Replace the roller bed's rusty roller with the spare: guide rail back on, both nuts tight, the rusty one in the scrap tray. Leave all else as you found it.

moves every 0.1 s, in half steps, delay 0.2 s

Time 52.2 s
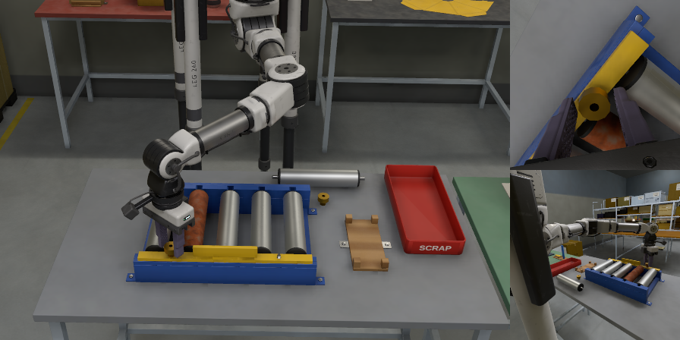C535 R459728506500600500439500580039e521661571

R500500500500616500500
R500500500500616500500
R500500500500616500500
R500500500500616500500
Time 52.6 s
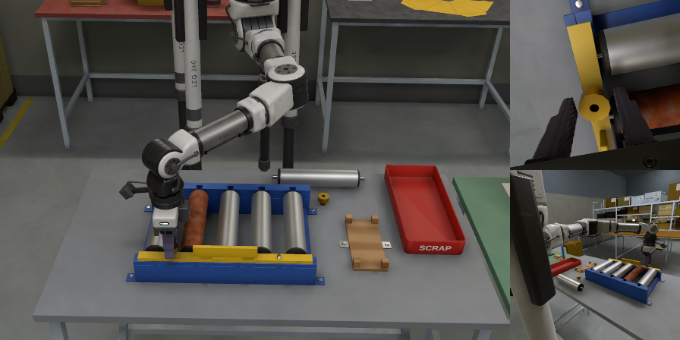C535 R459728506500600500509500600039e521662571

R500500500500616500500
R500500500500616500500
R500500500500616500500
R500500500500616500500
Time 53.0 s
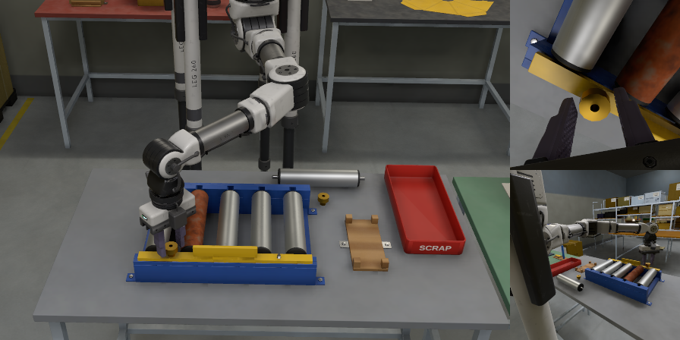C535 R459728506500600500587500550039e522662571

R500500500500608500461
R500500500498568500500
R500500500498526500500
hold
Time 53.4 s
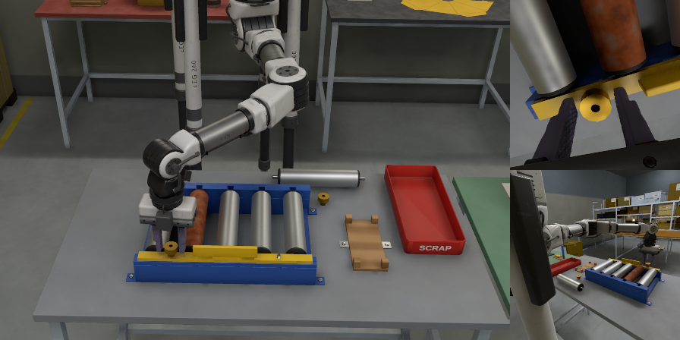C535 R459728506500600500598500480039e522663571

hold
hold
R500498500500492500500
R500498500500452500500
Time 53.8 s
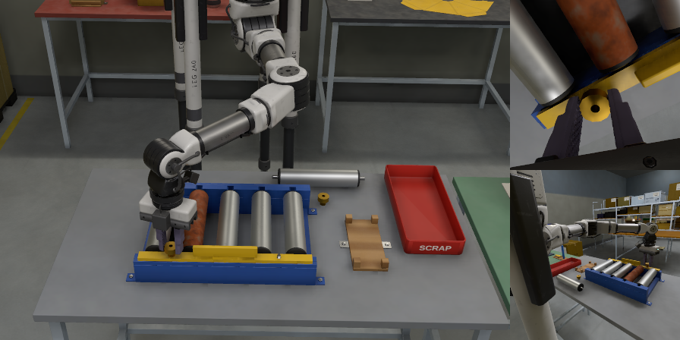C535 R459728506500600499595500469027e522663571

R500498500502410500500
R500498500502388500500
R500498500500384500500e498502500
R500498500500384500500
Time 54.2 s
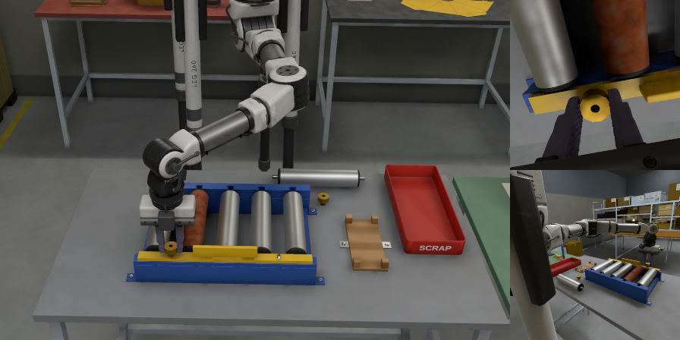C535 R459728506500600500597500523027e522662571

R500498500500384500500
R500498500500384502500
R502498500500384502500
R502498500500384502500
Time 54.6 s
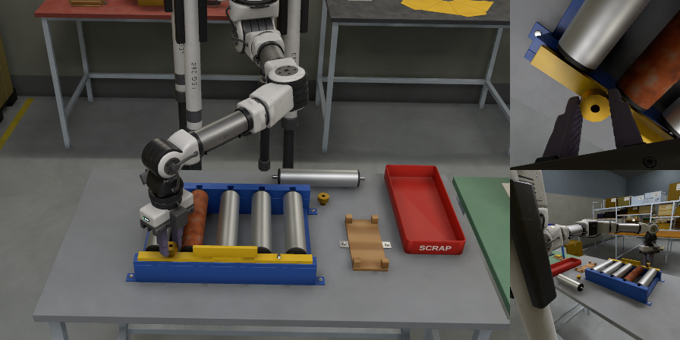C535 R459728506501600500547500588027e521662571

R502498500500384502500
R502498502500384502500
R502498502500384500500
R502498502500384500500
